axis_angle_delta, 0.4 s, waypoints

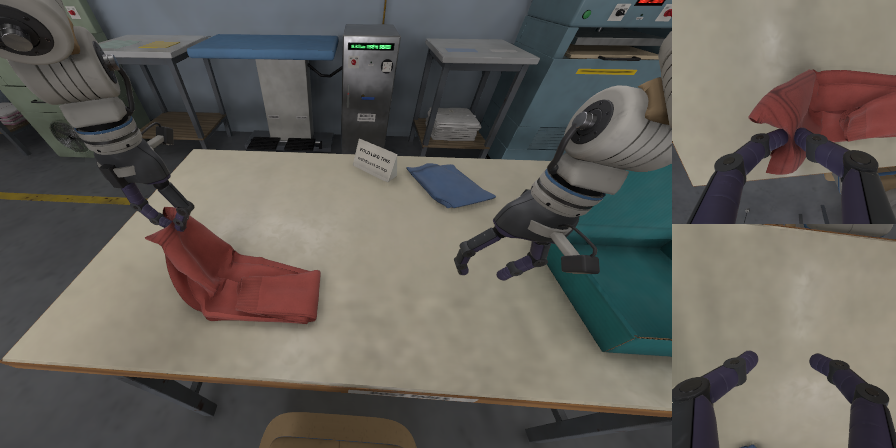R 358 -220 116, 0 14 -99, 0 99 14, 50, tips 0 -33 146, 0 33 147. L 403 309 147, 0 1 -100, -10 -99 -1, 3, tips 0 17 145, 0 -3 146. Base. Camera 115 5 456, 70 4 -71, 6 -100 0

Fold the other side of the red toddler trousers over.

right position: 0.0 -0.1 0.0; gripper: 4.9; thumb: 0.0 0.0 0.0; index: 0.0 0.0 0.0
left position: -0.3 -3.2 1.2; rotation: 1.00 -0.09 0.01 2.4; gripper: 0.0; thumb: 0.0 -3.0 -1.6; index: 0.0 4.0 -3.3
base: 0.0 0.0 0.0
